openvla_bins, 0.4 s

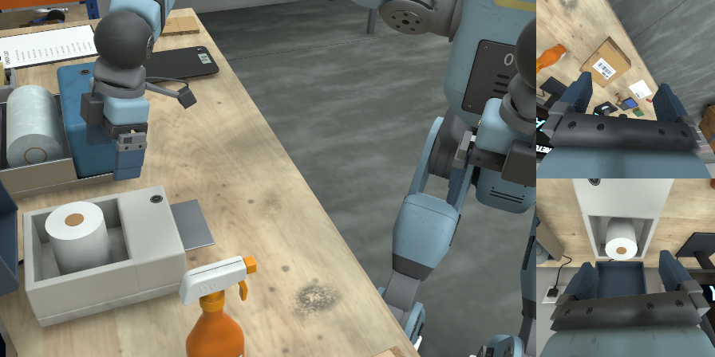R -231 -38 824, -23 84 49, 57 52 -63, 94. L 254 23 592, -2 78 63, 91 28 -32, 94. Camera 737, 2 -78 -63

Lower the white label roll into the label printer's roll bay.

done
